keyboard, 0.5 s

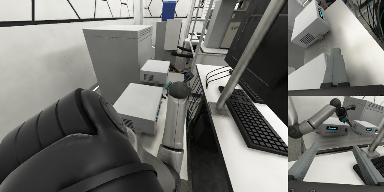R 379 271 82, -68 17 71, 70 -15 70, 80. L 152 329 499, 15 52 84, 77 48 -43, 0. Camera 1227, 0 60 80, 100 0 0

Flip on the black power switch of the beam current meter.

L> a5 f42 s22 k3 q10 j16
